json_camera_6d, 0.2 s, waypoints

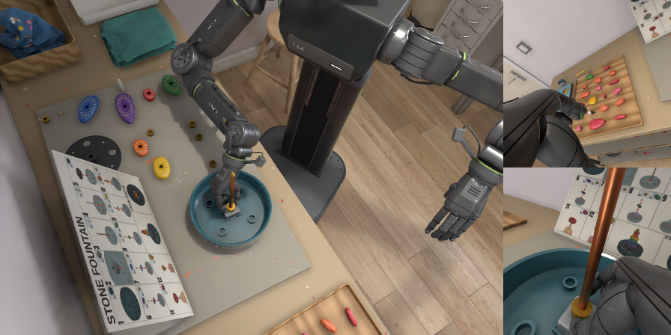R -57 104 1086, 21 79 58, -81 47 -35, 13, tips 12 22 104, 14 59 106, 5 37 53, -8 34 47, -18 35 43. L 391 94 829, -7 47 88, 55 -71 43, 81, tips 13 10 103, 18 -89 104, 3 -90 105, -11 -90 102, -24 -88 86. Base. Camera 1068, 7 -47 -88
{"right": {"position": [-0.057, 0.104, 1.086], "rotation": [0.546, 0.395, -0.739, -0.810, 0.474, -0.345], "gripper": 0.013, "thumb": [0.012, 0.022, 0.104], "index": [0.014, 0.059, 0.106], "middle": [0.005, 0.037, 0.053], "ring": [-0.008, 0.034, 0.047], "little": [-0.018, 0.035, 0.043]}, "left": {"position": [0.391, 0.094, 0.829], "rotation": [-0.829, -0.518, 0.209, 0.554, -0.714, 0.428], "gripper": 0.081, "thumb": [0.013, 0.010, 0.103], "index": [0.018, -0.089, 0.104], "middle": [0.003, -0.090, 0.105], "ring": [-0.011, -0.090, 0.102], "little": [-0.024, -0.088, 0.086]}, "base": [0.000, 0.000, 0.000]}

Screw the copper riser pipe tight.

{"right": {"position": [-0.058, 0.105, 1.087], "rotation": [0.791, 0.167, -0.589, -0.496, 0.739, -0.456], "gripper": 0.021, "thumb": [0.012, 0.017, 0.104], "index": [0.014, 0.063, 0.106], "middle": [0.005, 0.036, 0.059], "ring": [-0.008, 0.034, 0.050], "little": [-0.018, 0.033, 0.046]}, "left": {"position": [0.390, 0.094, 0.829], "rotation": [-0.829, -0.518, 0.210, 0.554, -0.713, 0.429], "gripper": 0.081, "thumb": [0.013, 0.010, 0.103], "index": [0.018, -0.089, 0.104], "middle": [0.003, -0.090, 0.105], "ring": [-0.011, -0.090, 0.102], "little": [-0.024, -0.088, 0.086]}, "base": [0.000, 0.000, 0.000]}
